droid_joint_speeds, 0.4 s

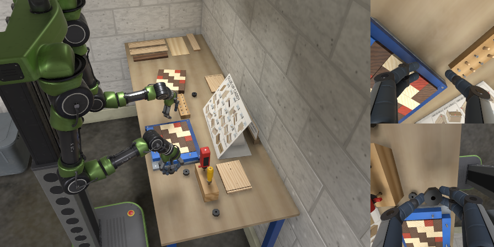R joints -19 -18 116 -13 -59 -159, 402 -131 149, 0 0 -100, -100 -2 0, 25, tips 0 -21 144, 12 22 146, -12 20 146. L joints 8 -4 93 -28 -53 -137, 495 326 92, 6 5 -100, 75 65 8, 51, tips 0 34 146, 12 -34 147, -12 -34 146. Torso joints 841. Base. Camera 258 -1047 1345, 16 70 -69, 97 -22 0

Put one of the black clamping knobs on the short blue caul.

[0.00, -0.01, 0.01, 0.00, 0.00, 0.00, 0.92, 0.000, 0.000, 0.000, 0.000, 0.000, 0.000, 0.000, 0.000, 0.000, 0.24, 0.56, -0.58, -0.06, -0.28, 0.33, 0.60, 0.000, 0.000, 0.000, 0.000, 0.000, 0.000, 0.000, 0.000, 0.000, 0.000, 0.000, 0.000, 0.000]
